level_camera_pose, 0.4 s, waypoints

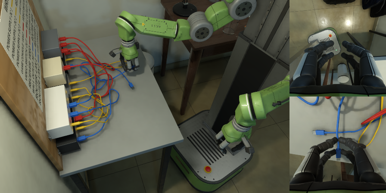R -70 781 805, 0 100 0, -53 0 85, 0, tips 18 -6 147, 18 9 147, -18 13 145, -18 -10 145. L 317 790 398, -1 100 0, -98 0 -20, 20, tips 18 18 147, 18 -18 147, -18 -18 147, -18 18 147. Base. Camera 841, 0 78 63, 100 0 0
R482695451500600500447500585000t500500500i500500500m500500500r500500500 L579698350499600500402500480020t500500500i500500500m500500500r500500500 B500500500

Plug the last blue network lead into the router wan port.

Rt500544463i500446444m500447450r500551452 L579698350499600500402499480019t500499500i500499501r500501500
